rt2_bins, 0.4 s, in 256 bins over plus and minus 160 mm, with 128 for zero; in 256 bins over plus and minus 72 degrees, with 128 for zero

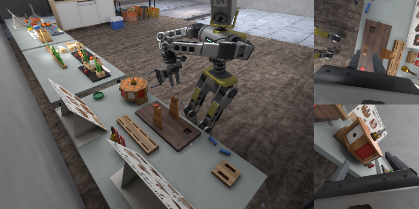R 473 -207 94, 99 12 -11, 15 -36 92, 105. L 472 176 284, -9 33 -94, 97 26 0, 36. Base. Camera 906 890 800, -32 -71 -63, -91 42 -1

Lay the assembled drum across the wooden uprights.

0 146 130 120 97 115 144 12 128 128 128 128 128 128 172 128 128 128
